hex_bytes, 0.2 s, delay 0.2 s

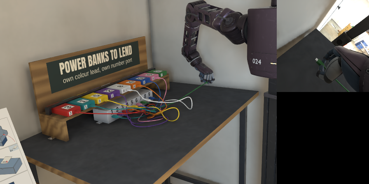R 326 440 1518, 0 100 0, 74 0 -67, 2, tips 16 28 90, 16 47 91, 5 38 53, -9 36 47, -18 35 43. Base. Camera 1322, -2 29 96, 100 9 0

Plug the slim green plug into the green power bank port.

80B7FB7FF800800800FFF800800800800800800800800800800800800800800800800800800
